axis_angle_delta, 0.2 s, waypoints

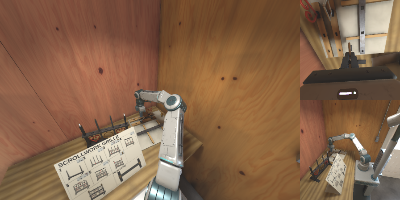R 620 -235 176, 0 1 -100, -99 17 0, 6. Base. Camera -3 98 790, 69 -48 -54, -57 -82 0

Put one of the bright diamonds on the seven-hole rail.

position: -5.0 9.1 3.8; rotation: 0.43 0.01 0.90 0.5; gripper: 0.0
base: 0.0 0.0 0.0
